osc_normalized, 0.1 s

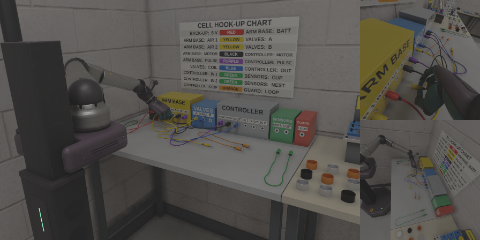R 674 142 45, 41 10 -91, 0 -99 -11, 1, tips 16 35 106, 20 56 108, 6 45 62, -10 43 56, -22 42 50. Base. Camera -541 -783 509, 79 54 -29, 56 -83 -4

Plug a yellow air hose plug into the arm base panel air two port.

[0.050, -0.002, 0.000, -0.005, 0.032, -0.082, 1.00, 0.000, 0.000, 0.000, 0.000, 0.000, 0.000, 0.000, 0.000, 0.000, 0.000, 0.000, 0.000, 0.000, 0.000, 0.000, 0.000, 0.000, 0.000]
